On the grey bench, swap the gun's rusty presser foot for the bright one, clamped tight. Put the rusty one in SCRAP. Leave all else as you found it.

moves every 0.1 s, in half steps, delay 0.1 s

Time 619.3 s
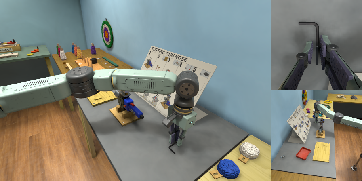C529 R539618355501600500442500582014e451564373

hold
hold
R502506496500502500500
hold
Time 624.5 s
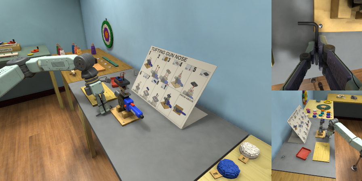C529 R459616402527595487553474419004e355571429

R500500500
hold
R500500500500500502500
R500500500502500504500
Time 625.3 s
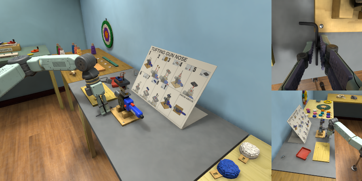C529 R459616402523597491554480418013e358568429

R502504498518500516500
R502502500515500512500
R500502500509500509500
R500500500
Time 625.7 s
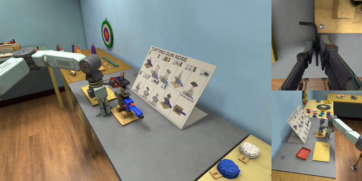C529 R459617402511599504555497417013e367560429

hold
hold
R500500500500500500487
hold
hold
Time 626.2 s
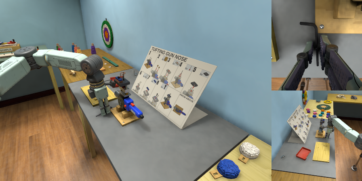C529 R459617402509599506555500417012e369559429

hold
hold
hold
hold
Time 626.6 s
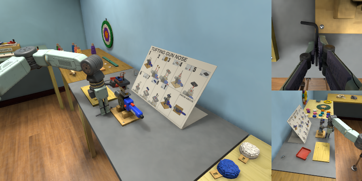C529 R459617402509599506555500417004e369559429

hold
hold
hold
R500494504498500498500
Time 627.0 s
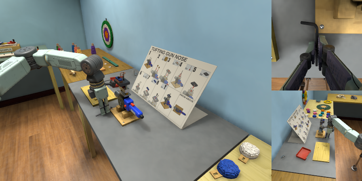C529 R459617402509599506555500417004e369559429

R497490510496500498500
R493492525491500495500
R491496543483502492500
R488498551479502490500
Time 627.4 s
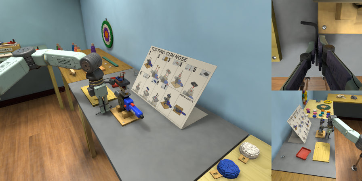C529 R459616404511599503555496417004e366560429

R488498549481500490500
R492498537487500492500
R495498526492500495500
R494498515
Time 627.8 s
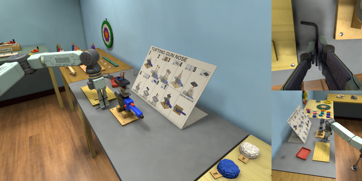C529 R457615414518598489554481418004e356567429

R490496515
R490492513504500502500
R492488513509500507500
R490486515515498510500e512474499
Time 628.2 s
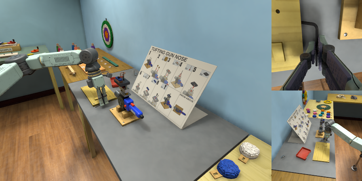C529 R455614417519598488553480418004e354567429

R490486517519496510500
R490490517517496510500
R490496515515498510500
R493502509511500509500
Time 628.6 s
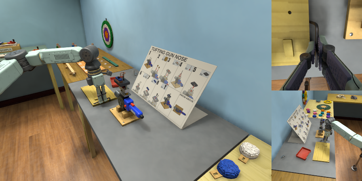C529 R453612420512599499555492417004e356562428

R498506504507500507500
R500506502506500503500
R500500500
R502490496500500500500
